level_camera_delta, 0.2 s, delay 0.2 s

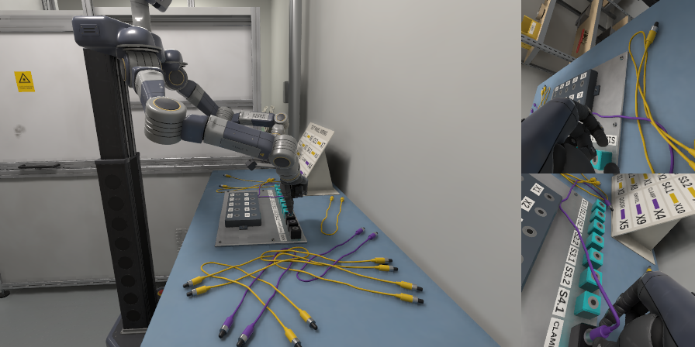R 91 341 845, 9 100 4, 26 -6 96, 3, tips 15 33 124, 16 57 126, 7 45 63, -10 43 56, -22 42 51. L 49 320 1263, 21 95 -23, 74 0 67, 10, tips 18 -29 107, 18 -65 108, 6 -44 74, -10 -40 66, -21 -39 60. Base. Camera 405, 0 26 96, 100 1 0

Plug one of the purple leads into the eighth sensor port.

R500488499500500500508t500495500i499506499m500499502r500499502l500500501 L559513487485473484501t500500500i500501500m500500500r500499499l500500500 B500500500
